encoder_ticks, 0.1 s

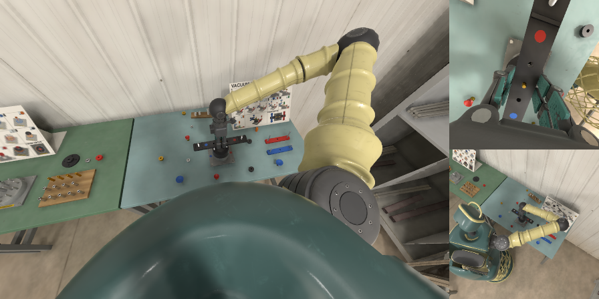R joints 109 62 48 131 80 66 -2, 531 -284 142, 0 0 -100, -94 35 0, 44. Torso joints 827. Base. Head -33 57. Camera 109 -40 803, 46 -30 -84, -54 -84 0
3286,2759,2598,3534,2959,2795,2023,44,827,0,0,2048,1674,2692

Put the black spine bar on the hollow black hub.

3285,2759,2598,3534,2957,2793,2025,34,827,0,0,2048,1675,2692
